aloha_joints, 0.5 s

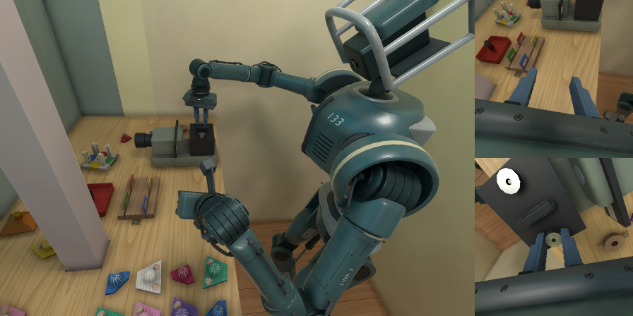R joints 83 43 -74 87 83 -102 138, 521 -249 1064, 0 -2 -100, 100 -10 0, 22. L joints 18 27 13 127 76 -97 136, 430 202 1114, 45 -71 -54, -89 -35 -28, 50. Torso joints 467. Base. Camera 310 608 1547, 5 -80 -60, -99 -12 7
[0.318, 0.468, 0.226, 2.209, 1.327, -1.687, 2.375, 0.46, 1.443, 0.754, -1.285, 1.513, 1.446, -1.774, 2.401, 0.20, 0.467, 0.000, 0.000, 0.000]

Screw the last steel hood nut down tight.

[0.315, 0.467, 0.226, 2.209, 1.326, -1.686, 2.373, 0.46, 1.438, 0.759, -1.277, 1.520, 1.445, -1.770, 2.718, 0.31, 0.468, 0.000, 0.000, 0.000]
